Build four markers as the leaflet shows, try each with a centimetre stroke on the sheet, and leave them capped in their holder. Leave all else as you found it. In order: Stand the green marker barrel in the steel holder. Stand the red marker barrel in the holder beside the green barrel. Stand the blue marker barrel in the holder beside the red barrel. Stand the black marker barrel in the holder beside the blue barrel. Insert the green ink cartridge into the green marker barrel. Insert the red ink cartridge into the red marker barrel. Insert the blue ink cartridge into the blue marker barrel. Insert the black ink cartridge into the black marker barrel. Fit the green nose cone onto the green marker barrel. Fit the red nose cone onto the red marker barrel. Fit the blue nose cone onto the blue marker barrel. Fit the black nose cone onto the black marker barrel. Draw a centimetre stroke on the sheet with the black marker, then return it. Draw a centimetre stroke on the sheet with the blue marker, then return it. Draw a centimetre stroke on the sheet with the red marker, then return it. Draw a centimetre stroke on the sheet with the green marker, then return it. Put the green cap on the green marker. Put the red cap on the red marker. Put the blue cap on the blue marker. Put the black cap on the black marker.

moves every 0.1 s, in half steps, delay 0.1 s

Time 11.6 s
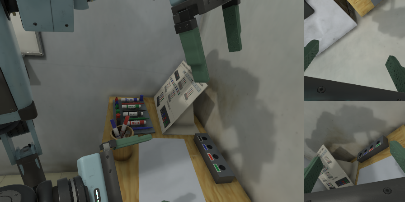C530 R510564299586510551533565432110e387550261 L531516311546588493565471571110e509467393

L511472464488498477500e477444473
L509476474490498483500e478454480
L508484482495500487500e485468485
L504490491497500492500e491482492
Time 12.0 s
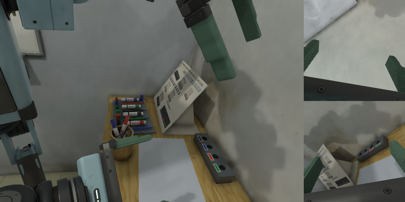C530 R510564299586510551533565432110e387550261 L534511304560579488558467574110e504454387

L502496496
hold
hold
hold
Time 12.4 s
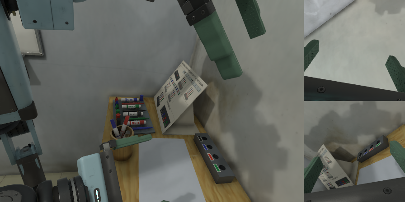C530 R510564299586510551533565432110e387550261 L534510303562578487557466575110e503451386

hold
L502502501
L504506500503504499500
L508514501504506500500
L513522501505508498500e500500500
L516530503507512499500e498498499
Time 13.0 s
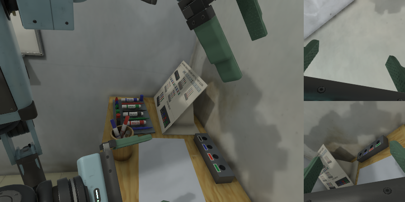C530 R510564299586510551533565432110e387550261 L535511303562578487559465573110e503452386

L519536506512516498500e500500500
L522544510514520497500e502500501
L526552511514524497500e501502498
L526558516516526498500e501502498
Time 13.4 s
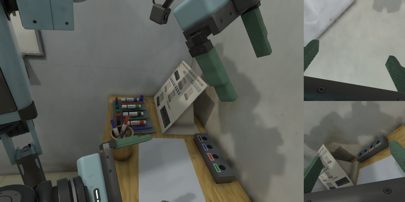C530 R510564299586510551533565432110e387550261 L539519304561578486566459562110e503452385

L525564522520528498500e503504499
L525566528521532496500e502502501
L522576536522534499500e502502501
L518580543524538500500e502502501
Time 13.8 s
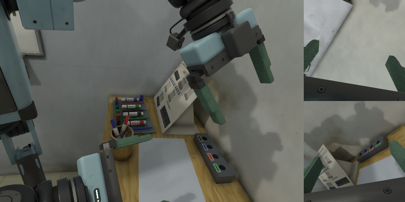C530 R510564299586510551533565432110e387550261 L544533309559579484577450541110e503453385

L515582550526540500500e502504501
L509582560527544503500e500502504
L502582571528544506500e499500502
L496580579528546506500e499500502
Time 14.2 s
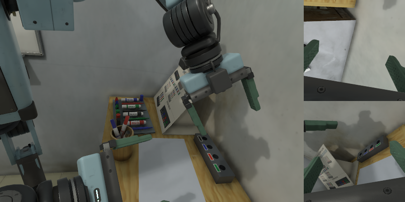C530 R510564299586510551533565432110e387550261 L548552322552584482585447501110e504453386

L486582588526548509500e501504503
L477576593526548511500e499500502
L467568601525548513500e498500504
L458566608525548517500e499500502
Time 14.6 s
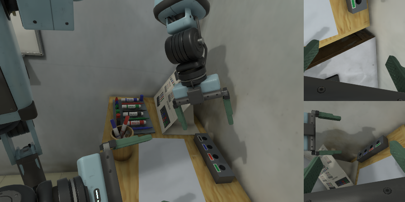C530 R510564299586510551533565432110e387550261 L545567338542589482582455465110e504454386

L450554611523548518500
L443546611519546521500
L434536613516544522500
L428526611514542523500
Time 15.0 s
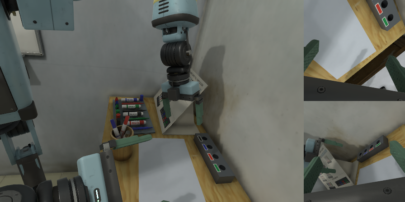C530 R510564299586510551533565432110e387550261 L533580365520597486566476429110e503453388

L423516606510538526500
L421508601509534526500
L423498593507532525500e498496495
L423492587504530526500
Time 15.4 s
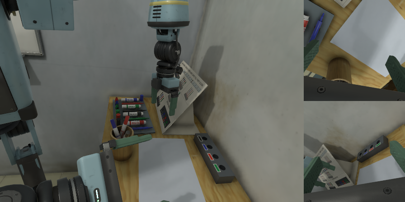C530 R510564299586510551533565432110e387550261 L516583387499599490546492412110e502452389

L427486577502524525500
L431482568501520522500
L437480560499518522500e500496496
L443478552498516519500e501498494
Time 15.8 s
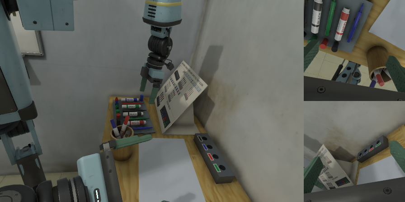C530 R510564299586510551533565432110e387550261 L502580402482598492532498405110e501452389

L452480540498512514500
L460482531499508513500
L470486524500506511500
L479490517499504508500
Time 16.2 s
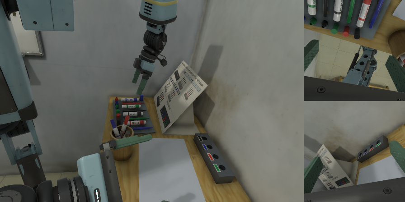C530 R510564299586510551533565432110e387550261 L491576411470595493523500403110e501451389

L490494509
hold
hold
L498520519
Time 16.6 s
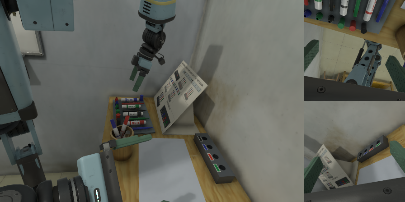C530 R510564299586510551533565432110e387550261 L488574413467594493521500402110e501451389

L497540542
L496562566
L496578581500500500460
L494586589502500501460
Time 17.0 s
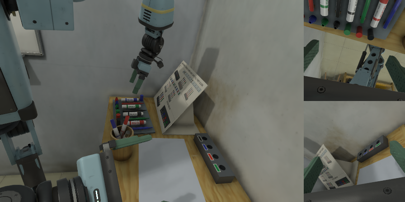C530 R510564299586510551533565432110e387550261 L488582421467594493521500402110e503458397

L492586588502500501460
L494584574500500500460
L497582553501502498460
L498568530501502498473
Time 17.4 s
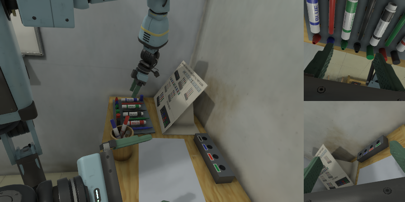C530 R510564299586510551533565432110e387550261 L486600439465594493521500402058e504479410

L500550511
L498528504
L500508500
hold
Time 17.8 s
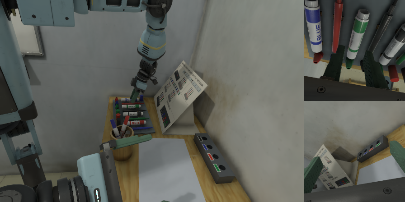C530 R510564299586510551533565432110e387550261 L486612443466594493520500402031e504491414

hold
L502516501502498501500
L503532499
L501536498
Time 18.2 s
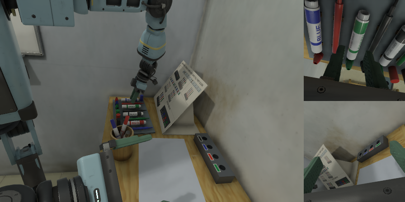C530 R510564299586510551533565432110e387550261 L486614443466594494521501402031e504494414

L500532500
L500526500
L500520500
L502512501
